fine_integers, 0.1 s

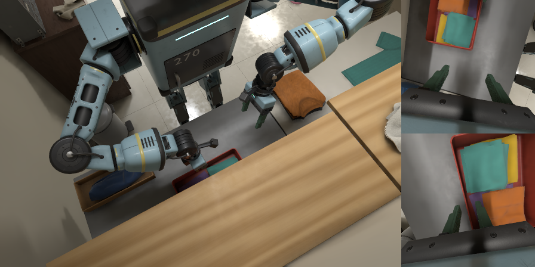R 362 -162 121, 11 16 -98, 99 0 11, 32. L 330 72 226, 20 -28 -94, -98 1 -22, 80. Base. Camera 610 -234 1045, -35 13 -93, 47 88 -6
36150,-16203,12136,-21727,-21950,-2947,3173,33035,7214,22644,21019,-22013,5415,7999,0,0,0

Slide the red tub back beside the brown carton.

35987,-16061,11251,-22025,-22060,-1653,3173,32218,9203,24773,21307,-22102,4241,7999,10,-2,0
